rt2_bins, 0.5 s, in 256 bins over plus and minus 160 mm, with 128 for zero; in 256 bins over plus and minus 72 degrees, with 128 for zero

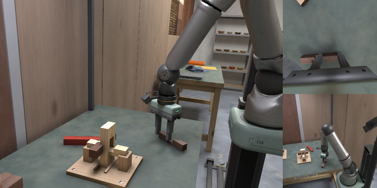R 190 -351 880, 0 0 -100, -56 -83 0, 47. Base. Camera 920 -218 1227, -92 -29 -26, -31 95 6

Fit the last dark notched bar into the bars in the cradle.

0 188 117 169 128 128 185 170 128 128 128
